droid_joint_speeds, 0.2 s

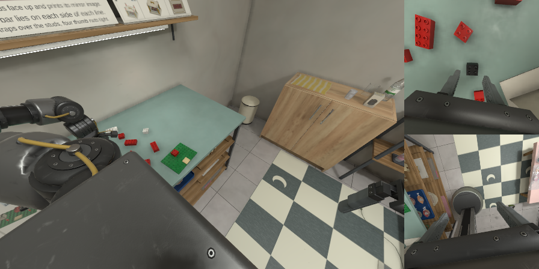R joints 127 31 -87 137 -79 37 -158, 350 -155 353, 0 0 -100, 0 -100 0, 110. L joints 78 122 -103 115 -66 -5 -141, 100 665 64, 0 0 -100, -67 -75 0, 52. Torso joints 741. Base. Head 40 47. Camera 111 75 637, 52 43 -74, 64 -77 1

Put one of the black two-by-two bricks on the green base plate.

[0.00, 0.00, 0.00, 0.00, 0.00, 0.00, 0.00, 0.00, 0.04, -0.01, -0.09, 0.00, 0.04, -0.04, 0.26, 0.53, 0.000, 0.000, 0.000, 0.00, 0.00, 0.00]
